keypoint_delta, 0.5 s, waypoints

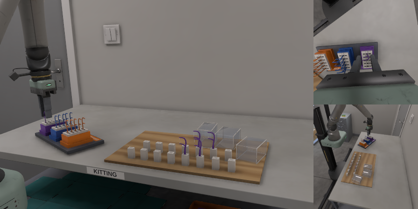R -399 271 1072, 2 100 -2, -67 2 75, 29. Base. Camera 359, -1 23 97, 100 5 0

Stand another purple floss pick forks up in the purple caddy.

R506459496499500499500500500
